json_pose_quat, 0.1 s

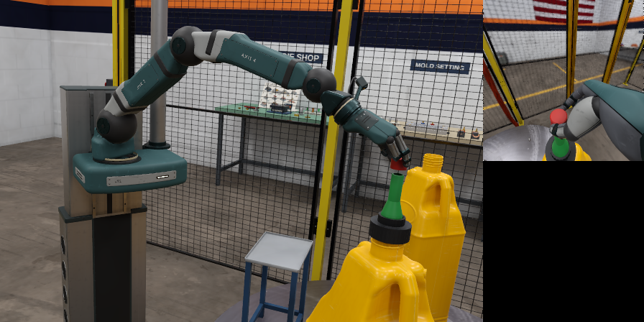R 732 409 1249, 15 65 -75, 98 -22 1, 17, tips 15 23 124, 15 65 125, 7 44 63. Base. Camera 1325 -381 1458, -81 53 -24, 53 85 6
{"arm": {"position": [0.732, 0.409, 1.249], "rotation": [0.219, -0.728, -0.587, -0.280], "gripper": 0.017, "thumb": [0.015, 0.023, 0.124], "index": [0.015, 0.065, 0.125], "middle": [0.007, 0.044, 0.063]}, "base": [0.000, 0.000, 0.000]}

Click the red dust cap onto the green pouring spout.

{"arm": {"position": [0.733, 0.410, 1.244], "rotation": [0.221, -0.729, -0.586, -0.276], "gripper": 0.002, "thumb": [0.016, 0.041, 0.120], "index": [0.018, 0.049, 0.120]}}
